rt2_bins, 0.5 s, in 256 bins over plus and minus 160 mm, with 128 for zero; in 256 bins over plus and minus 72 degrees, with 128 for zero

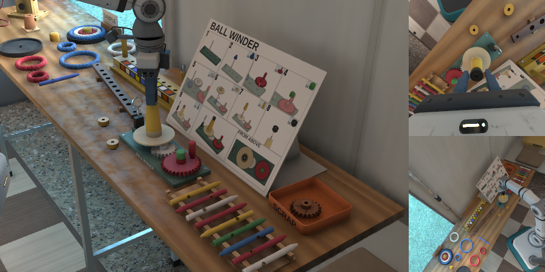R 568 44 151, -1 1 -100, 17 98 0, 39. Base. Camera 536 -1147 745, 11 85 -51, 99 -13 0

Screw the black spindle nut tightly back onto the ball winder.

0 128 128 128 128 128 128 199 128 128 128
